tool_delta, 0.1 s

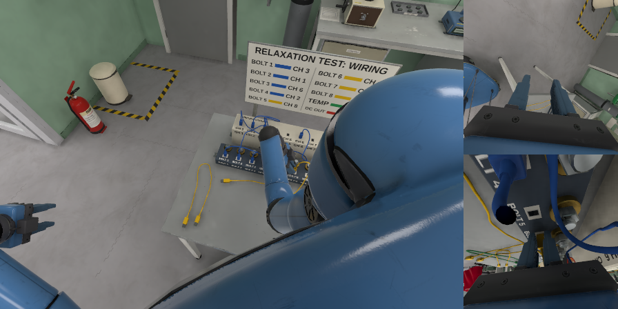R 257 840 473, 54 83 -16, 27 1 96, 15. L -522 626 202, 2 86 51, 5 -51 86, 40. Base. Head -36 57. Camera 1751, 0 84 55, 100 0 0

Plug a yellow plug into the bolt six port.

R502501500500500500513 L500500501 B500500500 E501500
